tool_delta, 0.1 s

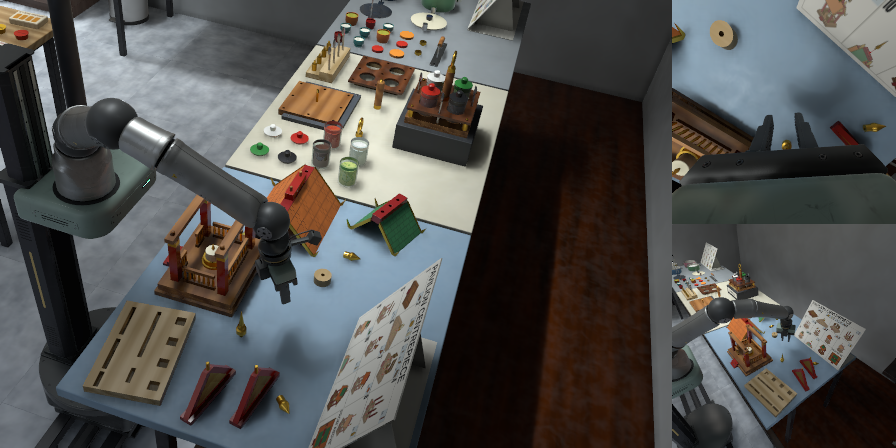R -8 1159 1070, 15 99 6, 40 -1 -92, 30. Base. Camera 2149, 6 66 75, 100 -10 0

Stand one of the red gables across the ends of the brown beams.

R455528486502496484500 B500500500
